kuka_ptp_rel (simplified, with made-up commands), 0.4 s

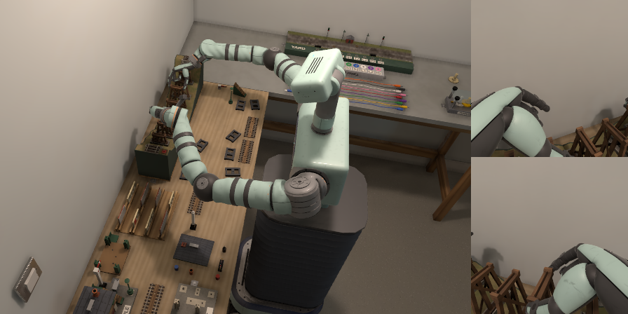R joints 48 68 -41 63 144 -57 12, 597 -372 172, 2 74 -67, 100 -1 2, 31, tips 13 9 105, 13 69 105, 6 37 53. L joints 76 11 -51 66 57 -57 99, 600 -170 212, 1 -70 -71, -100 -1 0, 50, tips 13 4 104, 13 -82 106, 5 -36 62. Torso joints 296. Base. Camera 189 984 1394, 6 -64 -76, -98 -17 7

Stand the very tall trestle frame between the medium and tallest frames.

R: PTP_REL {A1 -0.80, A2 0.10, A3 1.03, A4 0.47, A5 -0.41, A6 -0.17, A7 0.21}
R: GRIP(15.9)
L: PTP_REL {A1 0.07, A2 -0.05, A3 -0.01, A4 0.20, A5 -0.12, A6 -0.25, A7 0.29}
L: GRIP(50.4)
